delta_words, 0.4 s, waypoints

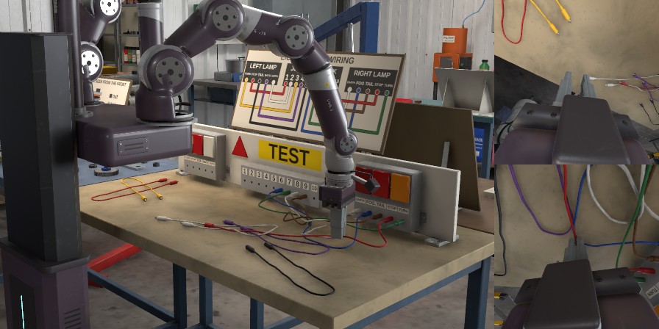R 220 490 1476, 0 100 0, 49 0 87, 3. L -265 346 1814, -1 100 0, 91 0 -43, 21. Base. Camera 530, 0 21 98, 100 0 0

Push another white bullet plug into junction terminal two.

R right 0 close 3 L right 46 down 35 near 66 ccw 39 B500500500
